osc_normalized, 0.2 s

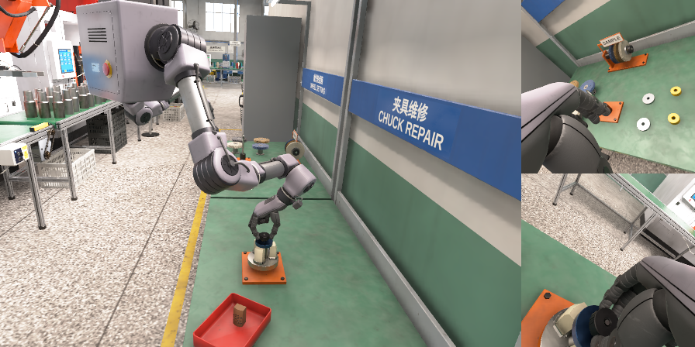R 223 -384 130, 0 0 -100, -64 77 0, 27, tips 14 26 124, 22 68 125, 5 67 125, -11 41 62, -27 37 56. L 592 425 351, 0 0 -100, -100 0 0, 96, tips 15 12 123, 26 -105 124, 5 -106 125, -16 -106 122, -40 -102 103. Base. Camera -493 -1020 685, 69 64 -34, 69 -72 4

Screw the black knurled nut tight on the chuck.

[-0.002, -0.003, 0.000, -0.007, 0.003, -0.664, 0.76, 0.003, 0.010, -0.002, 0.000, -0.007, 0.000, 0.000, 0.000, 0.000, 0.000, 0.000, -0.009, 0.000, 0.003, -0.007, 0.000, 0.000, 0.000, 0.000, 0.000, 0.000, -1.00, 0.000, 0.000, 0.000, 0.000, 0.000, 0.000, 0.000, 0.000, 0.000, 0.000, 0.000, 0.000, 0.000, 0.000, 0.000, 0.000, 0.000, 0.000]
